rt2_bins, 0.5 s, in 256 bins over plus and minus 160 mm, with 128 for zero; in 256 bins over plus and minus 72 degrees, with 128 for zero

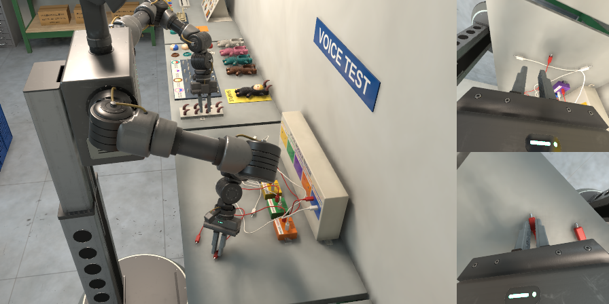R 323 -275 20, -26 -39 -89, -83 55 0, 12. L 390 390 152, -2 -34 -94, 100 4 -3, 24. Base. Camera 180 -1137 1086, 16 78 -60, 98 -20 0

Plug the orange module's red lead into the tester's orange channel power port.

0 162 153 213 150 121 169 254 128 128 128 128 128 128 200 128 128 128
